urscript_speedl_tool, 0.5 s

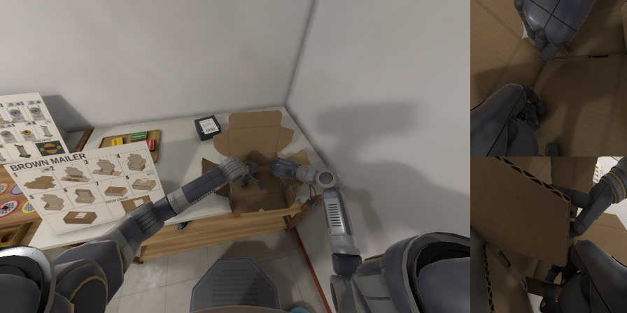R 194 579 421, 1 63 78, -100 -4 5, 0, tips 16 37 106, 19 51 108, 6 45 63, -10 42 56, -22 41 51. L 69 623 376, 1 100 1, -58 1 -81, 28, tips 13 -18 107, 16 -78 108, 6 -44 74, -10 -40 66, -21 -39 59. Base. Camera 622, 0 77 64, 100 0 0

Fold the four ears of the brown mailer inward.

speedl(in_tool([-0.098, 0.022, 0.031, -0.11, 0.18, -0.02]), a=5) # right
rq_move(255) # right
set_thumb([0.000, 0.000, 0.000]) # right
set_index([0.000, 0.000, 0.000]) # right
set_middle([0.000, 0.000, 0.000]) # right
set_ring([0.000, 0.000, 0.000]) # right
set_little([0.000, 0.000, 0.000]) # right
speedl(in_tool([0.000, -0.001, 0.000, 0.00, 0.00, 0.00]), a=5) # left
rq_move(163) # left
set_thumb([0.000, 0.002, 0.000]) # left
set_index([0.000, 0.000, 0.000]) # left
set_middle([0.000, 0.000, 0.000]) # left
set_ring([0.000, 0.000, 0.000]) # left
set_little([0.000, 0.000, 0.000]) # left
set_base([0.000, 0.000, 0.000])
